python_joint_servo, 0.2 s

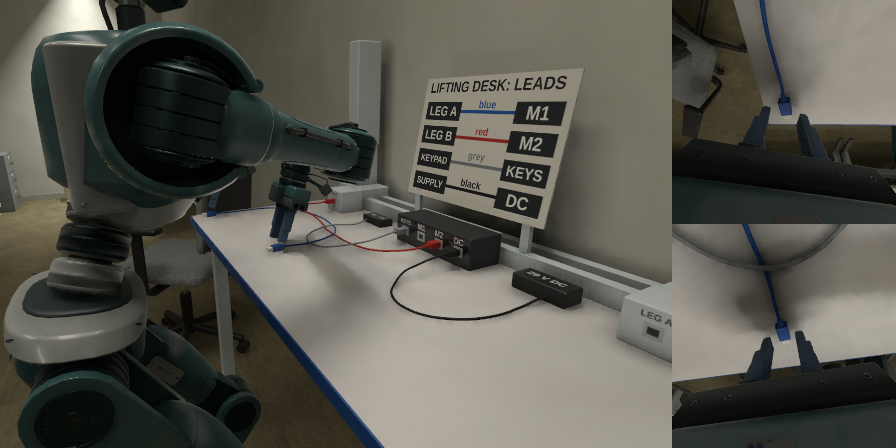R joints 76 -21 -91 63 -85 91 78, 304 188 37, -33 -3 -94, 10 -100 0, 32. L joints 75 99 -93 98 84 -91 163, 241 582 43, -33 9 -94, -29 -96 1, 38. Torso joints 329. Base. Camera -26 -709 337, 46 85 -28, 88 -47 0
right.servo_j([1.318, -0.361, -1.597, 1.102, -1.481, 1.590, 1.368])
right.gripper.move(0.032)
left.servo_j([1.311, 1.724, -1.621, 1.705, 1.474, -1.592, 2.841])
left.gripper.move(0.038)
torso.move(0.329)
base.move(0.000, 0.000, 0.000)

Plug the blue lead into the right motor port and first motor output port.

right.servo_j([1.285, -0.359, -1.627, 1.089, -1.500, 1.559, 1.352])
left.servo_j([1.278, 1.700, -1.655, 1.684, 1.471, -1.523, 2.850])
left.gripper.move(0.036)
